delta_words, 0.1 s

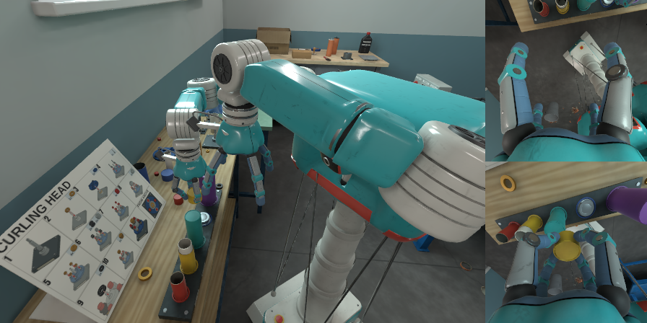R -127 466 514, 1 100 1, 91 -1 42, 33, tips 0 -22 123, 24 0 123, 0 25 123, -23 0 123. L -1 307 388, 0 100 0, -52 0 86, 126, tips 0 73 123, 73 0 123, 0 -73 123, -73 0 123. Base. Camera 663, 1 57 82, 100 -2 0

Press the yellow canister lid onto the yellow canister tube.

R left 3 down 5 near 51 tipnear 1 ccw 7 close 15t500516493i479500491m500478490r521500490 L right 0 B500500500
